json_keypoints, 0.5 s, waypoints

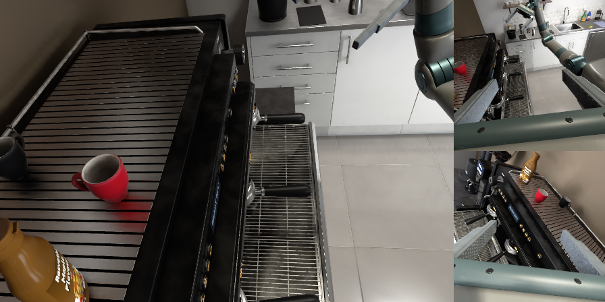R 380 -603 612, 79 45 -41, 60 -71 37, 128. L 472 81 707, -24 -89 -39, -97 25 4, 128. Camera 561 -32 897, 5 -70 -71, -99 7 -13
{"right": {"points": [285.4, -656.5, 661.7, 336.2, -550.2, 584.2, 424.7, -655.1, 639.7]}, "left": {"points": [500.8, 187.6, 754.5, 400.3, 99.2, 710.3, 543.7, 62.9, 704.6]}}

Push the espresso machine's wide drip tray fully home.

{"right": {"points": [286.2, -653.4, 635.7, 361.2, -578.7, 569.9, 400.2, -629.7, 591.0]}, "left": {"points": [501.3, 187.7, 754.8, 400.8, 99.3, 710.6, 544.1, 62.9, 704.9]}}
